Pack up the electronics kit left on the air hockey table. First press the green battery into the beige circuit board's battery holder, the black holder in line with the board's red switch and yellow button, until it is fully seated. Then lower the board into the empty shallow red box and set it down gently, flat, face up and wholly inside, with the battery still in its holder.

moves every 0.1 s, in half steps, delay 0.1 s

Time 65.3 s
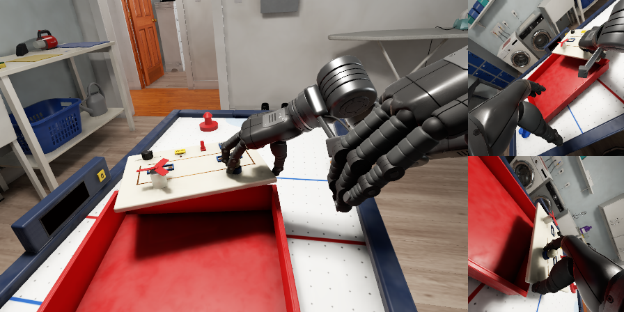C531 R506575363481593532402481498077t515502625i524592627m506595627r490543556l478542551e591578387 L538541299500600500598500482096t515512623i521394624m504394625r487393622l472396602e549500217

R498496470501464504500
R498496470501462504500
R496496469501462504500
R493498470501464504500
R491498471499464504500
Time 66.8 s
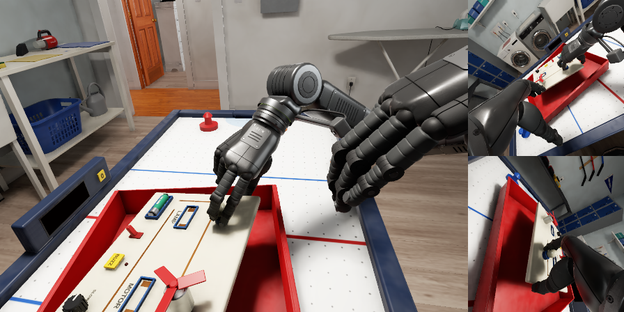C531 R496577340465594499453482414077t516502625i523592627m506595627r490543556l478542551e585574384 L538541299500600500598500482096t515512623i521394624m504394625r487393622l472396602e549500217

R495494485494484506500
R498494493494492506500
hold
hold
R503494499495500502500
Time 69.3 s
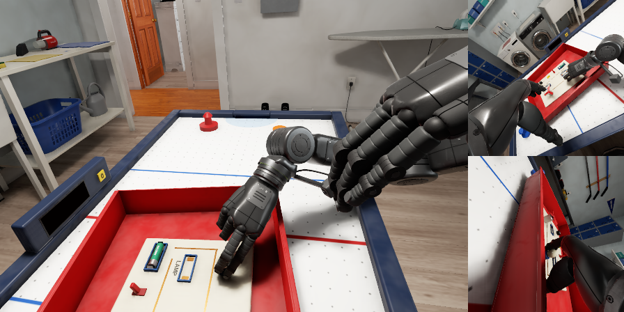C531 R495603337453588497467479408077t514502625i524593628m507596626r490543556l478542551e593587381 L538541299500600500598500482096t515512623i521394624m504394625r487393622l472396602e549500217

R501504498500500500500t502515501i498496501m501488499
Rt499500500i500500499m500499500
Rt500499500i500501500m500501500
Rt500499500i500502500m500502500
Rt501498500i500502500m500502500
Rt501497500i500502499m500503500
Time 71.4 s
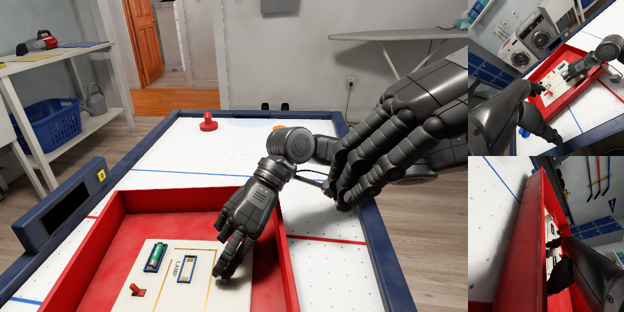C531 R495603337453588498467480408096t516486622i524604625m507606626r490540566l479540559e593587381 L538541299500600500598500482096t515512623i521394624m504394625r487393622l472396602e549500217

R501474496t503505502
R501456498t501501501
R503446499t499497500
R503434499t497496499
R503420499t497497499
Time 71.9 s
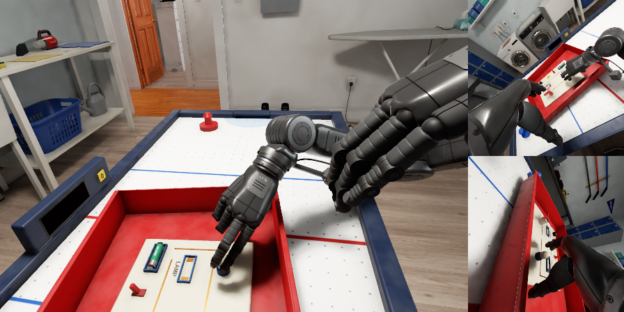C531 R495595337453588497467480408096t518491624i524604625m507606626r490540566l479540559e591584382 L538541299500600500598500482096t515512623i521394624m504394625r487393622l472396602e549500217

R508410507
R519410519
R530418530
R537426538
R536440538
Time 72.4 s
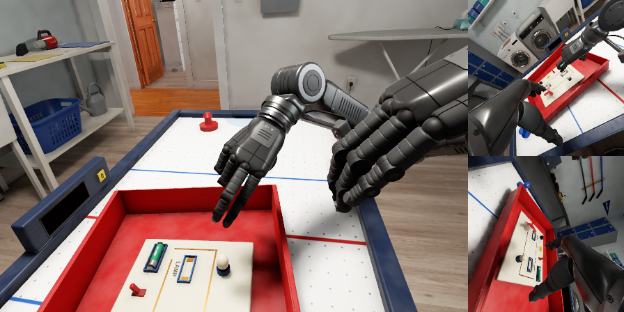C531 R498573341453588497467480408096t516488623i524604625m507606626r490540566l479540559e588575387 L538541299500600500598500482096t515512623i521394624m504394625r487393622l472396602e549500217

R528454529
R517472517
hold
R503496499
hold
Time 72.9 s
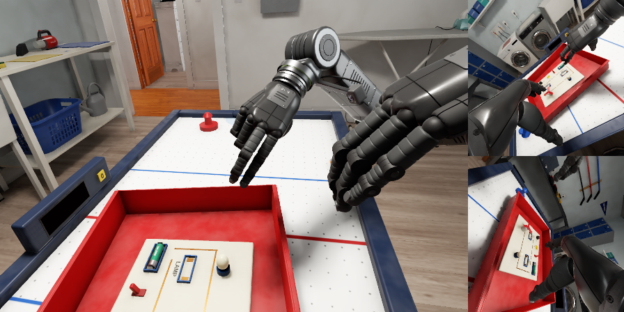C531 R505563348453588497467480408096t516488623i524604625m507606626r490540566l479540559e590570392 L538541299500600500598500482096t515512623i521394624m504394625r487393622l472396602e549500217

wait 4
R499496497
hold
R501498496
hold
hold
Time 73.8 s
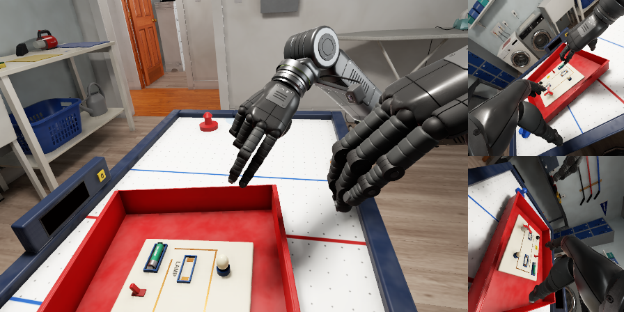C531 R504563348453588497467480408096t516488623i524604625m507606626r490540566l479540559e590570391 L538541299500600500598500482096t515512623i521394624m504394625r487393622l472396602e549500217

hold
hold
hold
hold
hold
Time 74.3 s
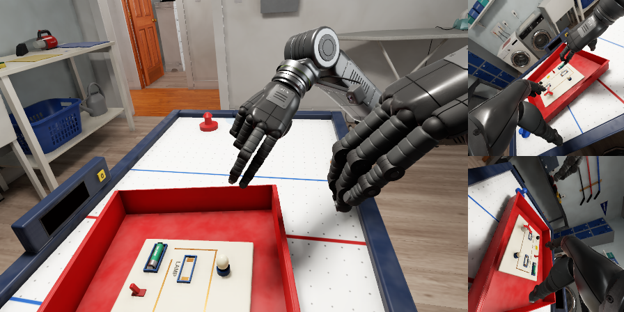C531 R504563348453588497467480408096t516488623i524604625m507606626r490540566l479540559e590570391 L538541299500600500598500482096t515512623i521394624m504394625r487393622l472396602e549500217

done
